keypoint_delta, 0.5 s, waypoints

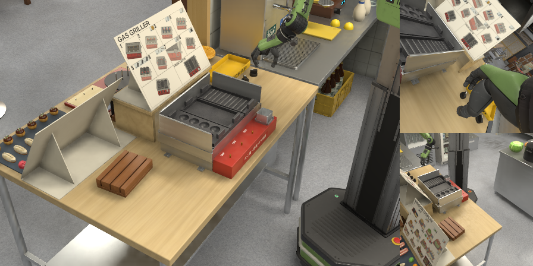R 274 1001 1823, 0 99 12, -98 -2 17, 52, tips 15 13 124, 24 80 125, 6 80 125, -10 40 66. Base. Camera 2008, 0 60 80, 100 0 0

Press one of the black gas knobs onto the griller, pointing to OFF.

R443537569469509460502491541t500500500i500501500m500500500r500500500 B500500500
